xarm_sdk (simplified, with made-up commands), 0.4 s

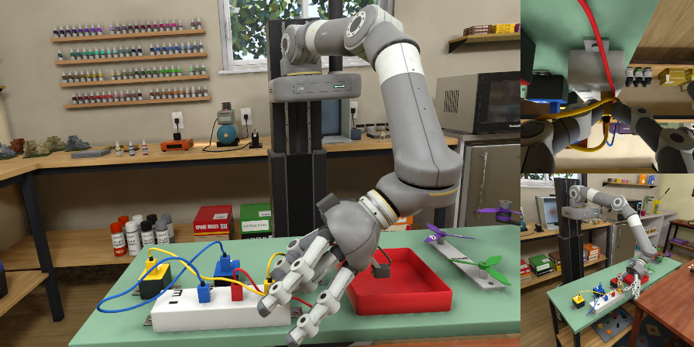R 730 -202 69, -4 -82 -57, 100 -8 4, 6, tips 0 -16 175, 30 95 176, 0 13 177, -30 95 176. Base. Camera 1178 -261 354, -97 8 -23, 10 99 -6
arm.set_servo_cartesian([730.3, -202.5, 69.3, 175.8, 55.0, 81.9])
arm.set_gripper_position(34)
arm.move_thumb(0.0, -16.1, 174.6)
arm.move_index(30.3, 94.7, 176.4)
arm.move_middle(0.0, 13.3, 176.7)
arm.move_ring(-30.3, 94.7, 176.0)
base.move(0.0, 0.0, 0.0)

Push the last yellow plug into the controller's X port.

arm.set_servo_cartesian([731.1, -201.5, 70.4, 175.6, 55.0, 81.8])
arm.set_gripper_position(170)
arm.move_thumb(0.0, -28.7, 175.8)
arm.move_index(30.3, 122.4, 159.3)
arm.move_middle(0.0, 26.8, 177.7)
arm.move_ring(-30.3, 120.3, 159.6)
base.move(-0.2, 0.0, 0.0)
